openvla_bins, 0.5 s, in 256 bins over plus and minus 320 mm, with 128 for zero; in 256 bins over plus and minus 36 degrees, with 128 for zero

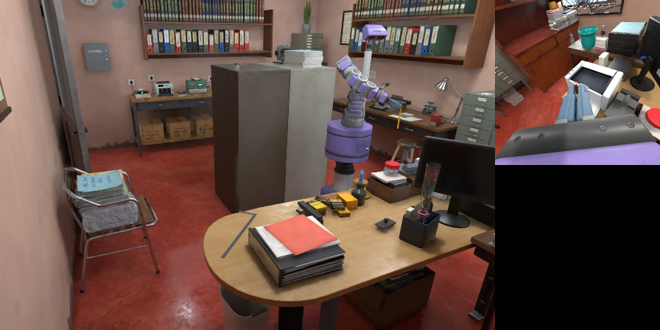R 947 -368 2090, 83 53 -20, -41 32 -85, 7. Base. Camera 887, 0 -93 -37

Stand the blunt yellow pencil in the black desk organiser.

128 128 128 127 128 129 0 152 102 121
